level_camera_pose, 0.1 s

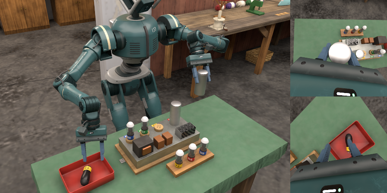R -189 744 702, 5 92 -39, -99 1 -10, 55. L 279 598 1059, 17 77 -61, -96 0 -27, 50. Base. Camera 879, 1 55 84, 100 -1 0
R453686426505592461401501490055 L570650515517577439404500473050 B500500500

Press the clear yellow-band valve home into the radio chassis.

R466684429509592461402501481055 L570650515517577439404500473040
